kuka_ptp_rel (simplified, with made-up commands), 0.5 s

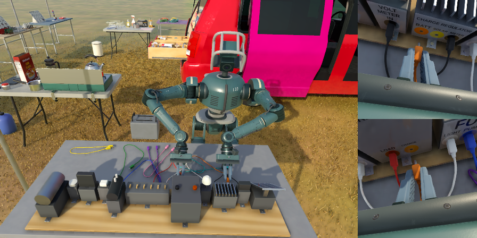R joints 103 50 -124 100 -129 44 74, 599 -273 66, 66 -1 -75, -2 -100 0, 12. L joints 95 4 -111 80 -125 64 91, 598 -32 69, 65 0 -76, 0 -100 0, 12. Torso joints 311. Base. Camera 1382 -285 894, -85 0 -52, -2 100 2

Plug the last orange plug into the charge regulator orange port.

R: PTP_REL {A1 -0.73, A2 -0.42, A3 0.12, A4 -0.74, A5 -0.40, A6 -0.39, A7 0.22}
R: GRIP(0.0)
L: PTP_REL {A1 -0.57, A2 -0.14, A3 -0.22, A4 -0.79, A5 -0.33, A6 -0.55, A7 -0.18}
L: GRIP(0.0)
